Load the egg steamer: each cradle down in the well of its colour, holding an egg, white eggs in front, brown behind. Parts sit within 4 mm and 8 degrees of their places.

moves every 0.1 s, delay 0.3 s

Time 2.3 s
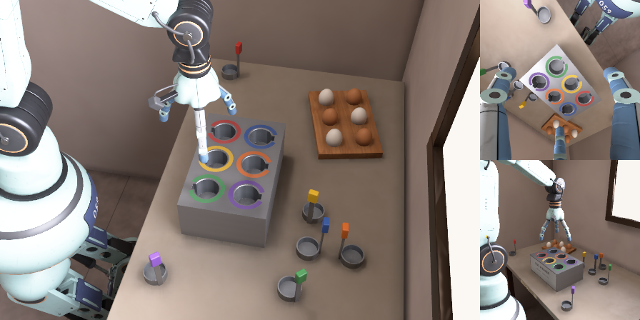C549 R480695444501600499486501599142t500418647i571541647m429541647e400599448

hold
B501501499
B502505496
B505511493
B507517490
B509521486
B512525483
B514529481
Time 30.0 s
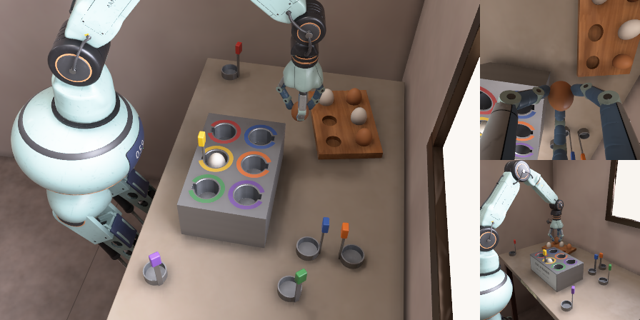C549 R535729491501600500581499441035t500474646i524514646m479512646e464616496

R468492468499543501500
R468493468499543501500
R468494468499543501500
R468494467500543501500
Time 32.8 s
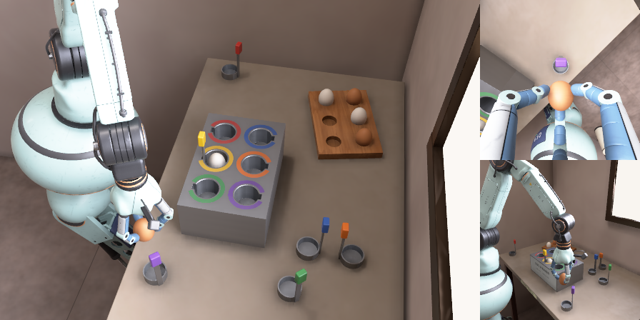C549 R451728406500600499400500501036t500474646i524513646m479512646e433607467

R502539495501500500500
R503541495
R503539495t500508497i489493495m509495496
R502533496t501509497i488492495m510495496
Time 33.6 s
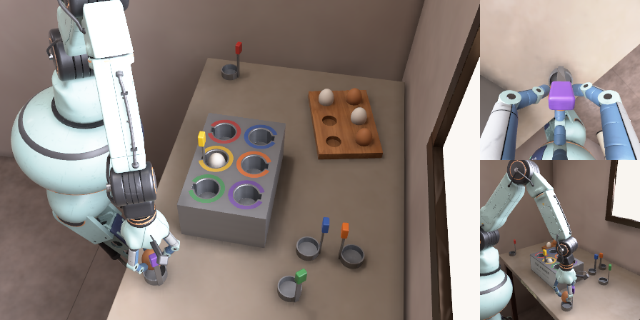C549 R452754403500600501400500500036t500474646i524513646m479512646e441619450

R500506500t500506498i491494497m506498498
R500503500
hold
Ri490494496m507497497
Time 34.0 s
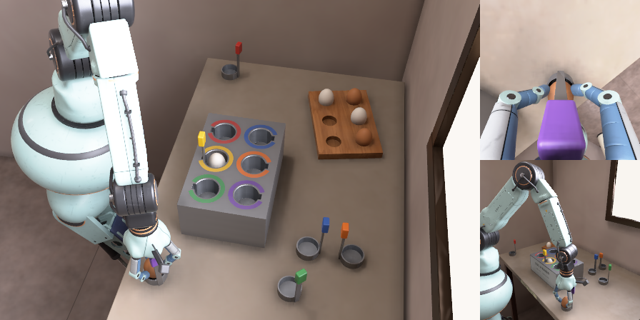C549 R452761403500600501400500500035t500474646i524513646m479512646e443623445

Ri491494496
Rt500505498i493495497m505498498
Rt500502499i498498499m502499499
Rt500499500i501500500m499501500
Rt500497500i503501500m497501500
Ri502501500m498501500
hold
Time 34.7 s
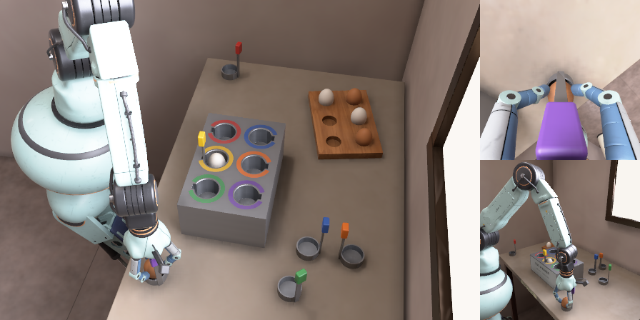C549 R452761403500600500400500500037t500473646i525514646m479512646e443624445

R500499500i499500500m497502500
R500494500i499500500
R501486500t500499500
R502475498
R503466495500501500500i501500501
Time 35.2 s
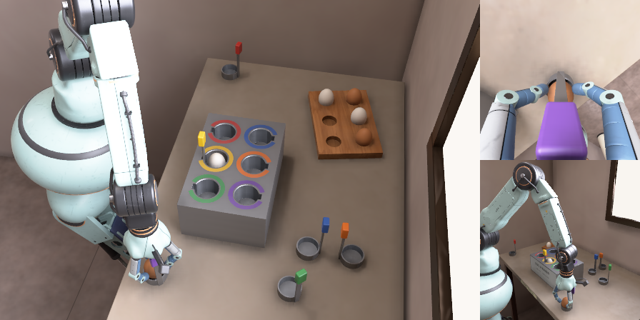C549 R452761403500600501400500500042t500471646i526515646m475514646e443624445

R504465491
R506470488
R506480489
R505489491
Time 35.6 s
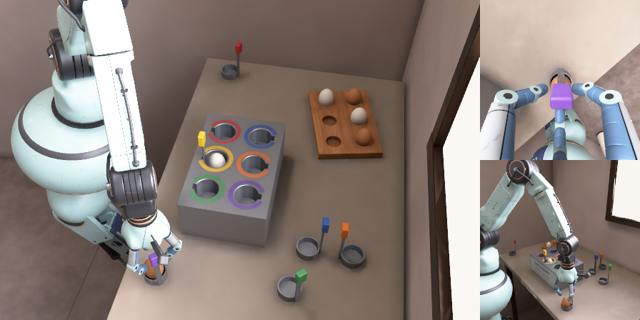C549 R453749401500600500400500501044t500470646i526515646m474515646e440618451

R503496495t500500501
hold
R500500500499500500500
hold
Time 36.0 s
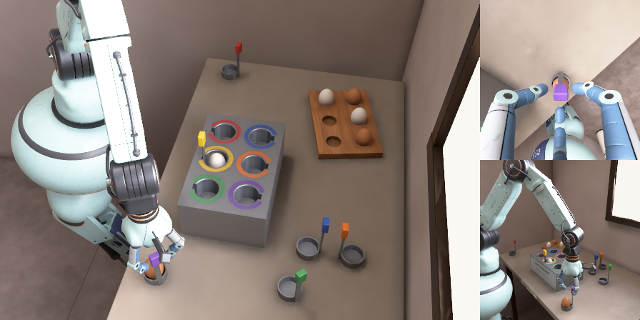C549 R455741397500600500400500501045t500470646i527515647m474515646e439616454

hold
Rt500506500i495498500m504498501
R500499500
R500499500501501500500t500506499i495497499m504498500
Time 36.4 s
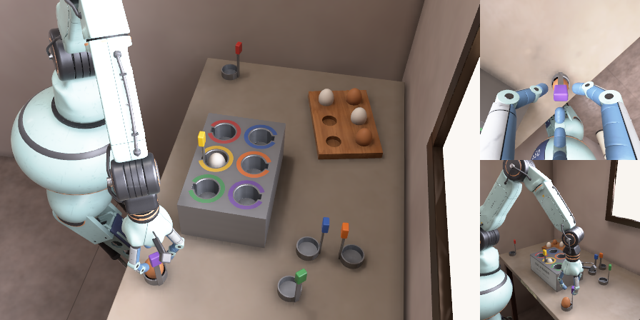C549 R455741397500600500400500501045t500470647i527515647m474515646e439615454

Rt500506500i495497500m505497500
R500500500500500500500t500506500i495497500m505497500
R500500500m505497500
Rt500506500i495497500m505497500
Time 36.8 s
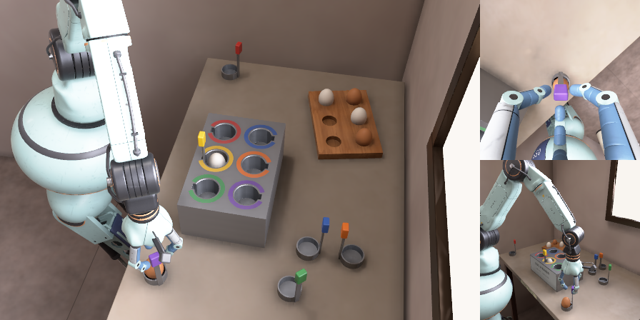C549 R455741397500600500400500502034t500476647i522513647m477513647e439615454

Rt500501500i499500500m505497500
Rm505497499
Rm505497500
Rm505497500
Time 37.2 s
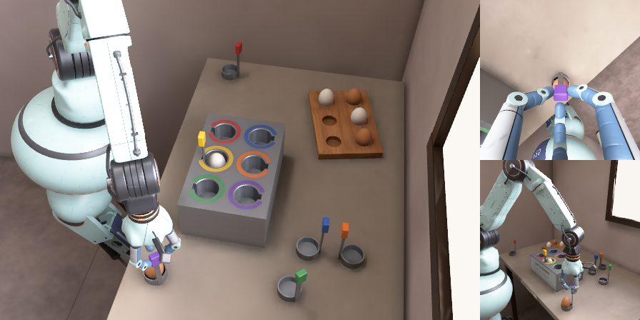C549 R455741397500600500400500502025t500481647i519511647m482510647e439615454

Rm504498500
Rm505497499
Rm505497499
hold
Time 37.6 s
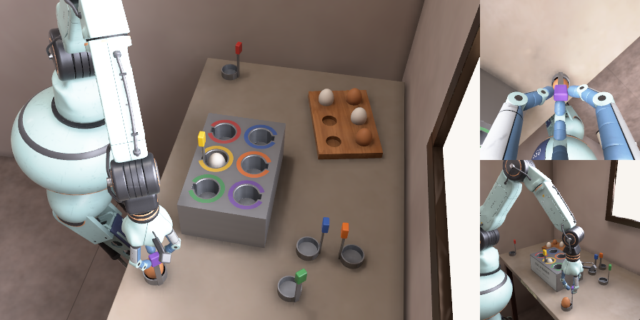C549 R455741397500600500400500502020t500481647i519512647m489506647e439615454

Rm504498500
Rt500504498i495496497m503499498
Rt500510496i488493494m508495494
Rt500513494i484490492m513493491
Rm512493492
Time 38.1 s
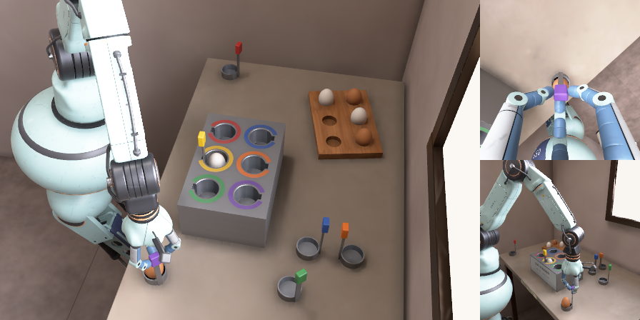C549 R455741397500600500400500502017t500481647i519512647m494504646e439615454

hold
hold
Rt500512495i486489492m512493492
hold
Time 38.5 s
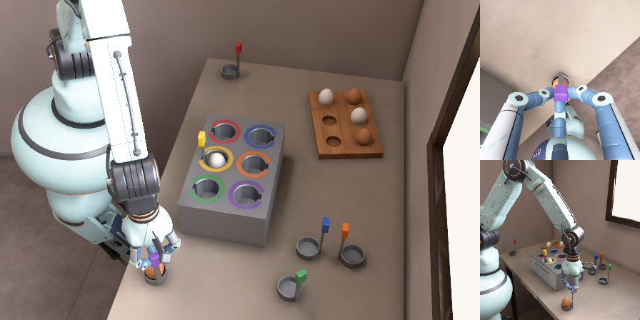C549 R455741397500600500400500502013t500483646i517511646m495503645e439615454

Rt500512494m513493491
Rt500513494i485488491
R500499500i484488491m513492491
R500493500
R501484500500499500500t500514493m514492490
R504470503500497500500i483487490
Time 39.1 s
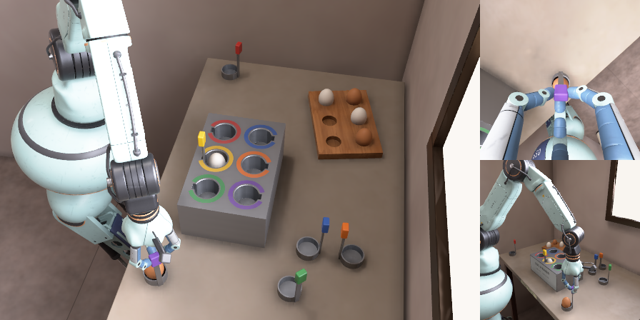C549 R455741397500600500400500502012t500483646i517511646m495503645e439615454

R509458506500494500500t500515493m516491489
R518453512501489500500t500516492i481486489m516491488
R527453518501483500500
R535457523501476500500
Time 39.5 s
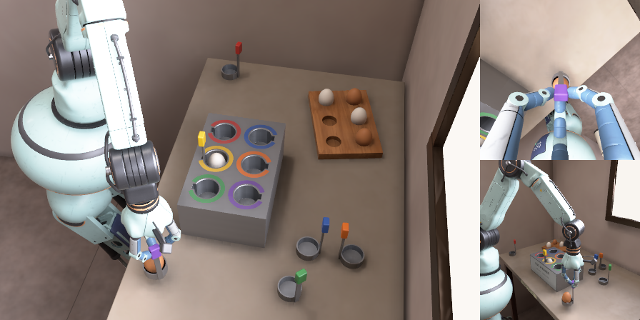C549 R457731398500600500400500499012t500483646i516511646m495503645e438612458

R540463527501471501500
R544469529501469501500
R546475531502469500500
R547482532502473500500
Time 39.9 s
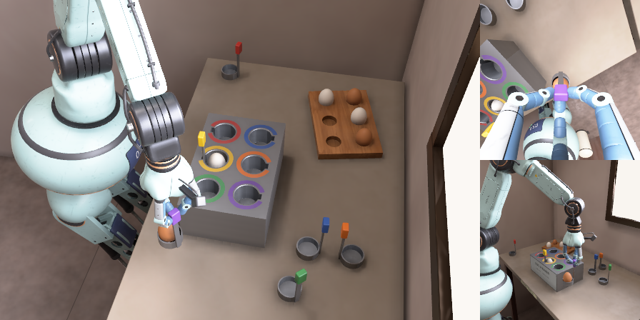C549 R469712407500600500405500470012t500483646i516511646m496503645e436606472

R549487533501479500500
R548494532501486500500i482485488
R546501531501491500500
R537509525500495499500
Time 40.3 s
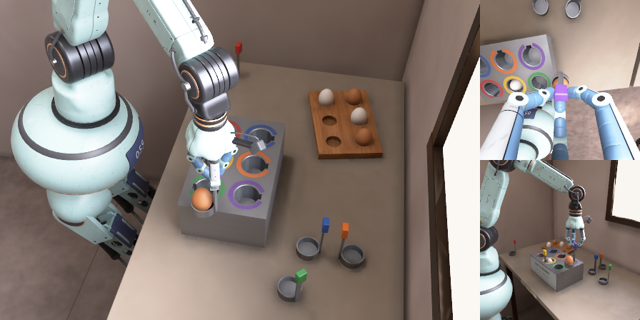C549 R489702420498600501426499433012t500483646i516511646m496503645e438605479

R527514519
R515514510
R506512504
R501509501
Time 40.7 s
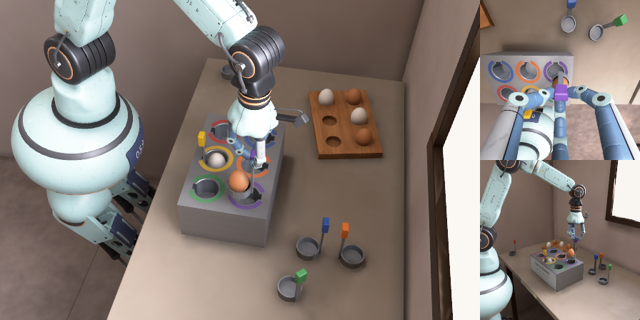C549 R507703433497600500435498424012t500483646i517511646m496503645e444607481

R500506500
R499504500
R499503500
hold
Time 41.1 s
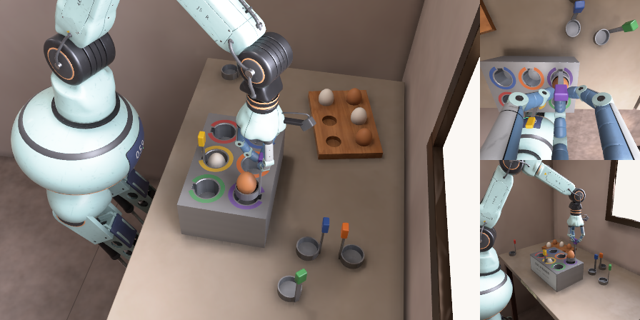C549 R510708435498600500435499424012t500483646i517511646m496503645e448608480

hold
hold
R501501500
R501502501500501501500
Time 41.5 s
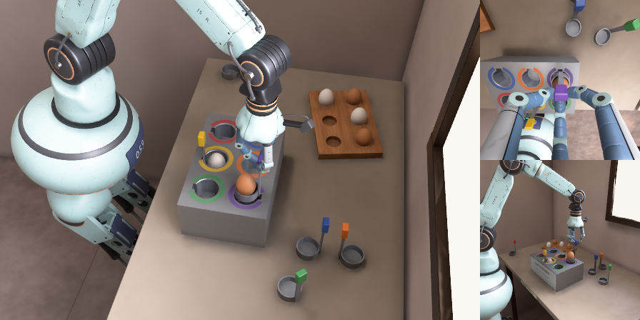C549 R509709435498600501435499424012t500483646i517511646m496503645e448608480

R501504501
R500505500
R500505500
R500505500
